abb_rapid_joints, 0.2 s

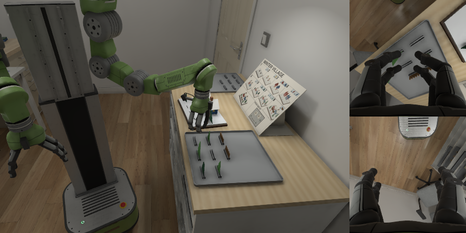R joints -14 -50 90 78 105 165 29, 367 -125 1006, 0 0 -100, 0 100 0, 126, tips 18 -74 147, 18 74 147, -18 74 147, -18 -74 147. L joints 41 -9 68 58 116 154 15, 413 474 987, 3 -1 -100, -51 86 -3, 28, tips 19 22 146, 18 -22 146, -18 -21 146, -18 22 147. Torso joints 772. Base. Camera 982 42 1524, -72 40 -57, 46 89 3
T_ROB_R: MoveAbsJ [-14.1,-49.6,90.2,77.6,104.8,164.9,29.0], vmax, fine, tool0;
T_ROB_R: g_MoveTo 126.1;
T_ROB_R: Set_thumb [18.4,-73.8,146.7];
T_ROB_R: Set_index [18.4,73.6,146.7];
T_ROB_R: Set_middle [-18.4,73.6,146.7];
T_ROB_R: Set_ring [-18.4,-73.6,146.7];
T_ROB_L: MoveAbsJ [40.7,-8.9,67.6,57.6,116.4,154.3,15.0], vmax, fine, tool0;
T_ROB_L: g_MoveTo 27.8;
T_ROB_L: Set_thumb [18.6,21.8,145.9];
T_ROB_L: Set_index [18.4,-21.9,146.3];
T_ROB_L: Set_middle [-18.4,-21.4,146.1];
T_ROB_L: Set_ring [-18.4,21.7,146.6];
Set_torso [772.2];
Set_base [0.0,0.0,0.0];

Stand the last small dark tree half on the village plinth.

T_ROB_L: MoveAbsJ [37.4,-4.9,66.0,54.2,117.9,152.6,10.9], vmax, fine, tool0;
T_ROB_L: g_MoveTo 27.9;
T_ROB_L: Set_thumb [18.7,21.2,145.9];
T_ROB_L: Set_index [18.4,-21.4,146.3];
T_ROB_L: Set_middle [-18.4,-21.3,146.0];
T_ROB_L: Set_ring [-18.4,21.2,146.5];
Set_base [-0.1,0.1,0.0];
